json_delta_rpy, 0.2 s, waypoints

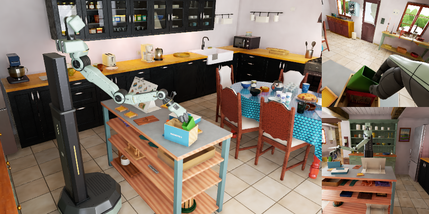R 531 -698 194, 38 -4 -92, -2 -100 3, 5, tips 19 39 149, 21 72 150, 8 53 90, -14 49 79. Base. Camera -694 -1856 1007, 60 70 -39, 76 -65 -1

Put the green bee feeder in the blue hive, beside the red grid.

{"arm": {"position": {"x": -1.3, "y": -1.5, "z": 1.7}, "rotation": {"roll": 3.4, "pitch": -8.7, "yaw": 0.8}, "thumb": {"thumb_x": 0.2, "thumb_y": 0.7, "thumb_z": 0.0}, "index": {"index_x": 0.0, "index_y": 0.1, "index_z": 0.0}, "middle": {"middle_x": 0.0, "middle_y": -0.1, "middle_z": -0.2}, "ring": {"ring_x": -0.1, "ring_y": 0.5, "ring_z": -0.7}}}
